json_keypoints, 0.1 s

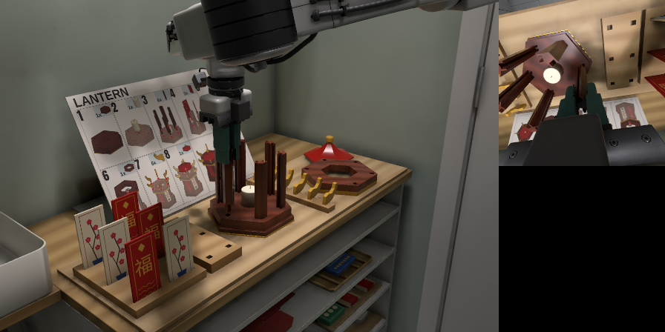R 742 117 171, 0 0 -100, -1 100 0, 17. Base. Camera 91 784 527, 62 -69 -38, -75 -66 -1
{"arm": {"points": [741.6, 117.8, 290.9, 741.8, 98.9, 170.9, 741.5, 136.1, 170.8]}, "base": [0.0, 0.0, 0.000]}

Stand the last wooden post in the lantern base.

{"arm": {"points": [741.2, 118.8, 284.5, 741.4, 108.4, 164.5, 741.2, 128.5, 164.5]}, "base": [0.1, 0.0, 0.000]}
